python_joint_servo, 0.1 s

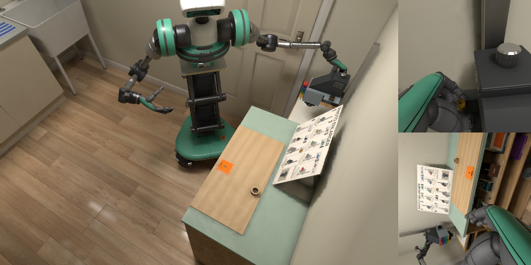R joints -10 37 30 115 116 -89 65, 346 -248 1104, -22 96 16, 71 27 -65, 96, tips 15 -12 123, 21 106 124, 4 106 125, -13 107 122, -28 104 102. L joints -22 43 64 79 59 -59 19, 278 767 955, 46 -17 -87, -42 -91 -4, 13, tips 14 -30 124, 14 -72 127, 6 -43 74, -10 -40 66, -21 -39 60. Torso joints 317. Base. Camera 1292 -201 2064, -59 7 -81, 17 98 -4
right.servo_j([-0.167, 0.646, 0.518, 1.999, 2.016, -1.553, 1.142])
right.gripper.move(0.096)
right.move_thumb(0.015, -0.012, 0.123)
right.move_index(0.021, 0.106, 0.124)
right.move_middle(0.004, 0.106, 0.125)
right.move_ring(-0.013, 0.107, 0.122)
right.move_little(-0.028, 0.104, 0.102)
left.servo_j([-0.381, 0.750, 1.122, 1.386, 1.021, -1.032, 0.331])
left.gripper.move(0.013)
left.move_thumb(0.014, -0.030, 0.124)
left.move_index(0.014, -0.072, 0.127)
left.move_middle(0.006, -0.043, 0.074)
left.move_ring(-0.010, -0.040, 0.066)
left.move_little(-0.021, -0.039, 0.060)
torso.move(0.317)
base.move(0.000, 0.000, 0.000)

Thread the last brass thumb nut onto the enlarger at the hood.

right.servo_j([-0.169, 0.646, 0.518, 2.002, 2.015, -1.552, 1.143])
left.servo_j([-0.344, 0.794, 1.088, 1.315, 1.030, -1.017, 0.316])
left.gripper.move(0.007)
left.move_thumb(0.015, -0.029, 0.124)
left.move_index(0.016, -0.059, 0.124)
left.move_ring(-0.010, -0.040, 0.065)
left.move_little(-0.021, -0.039, 0.059)
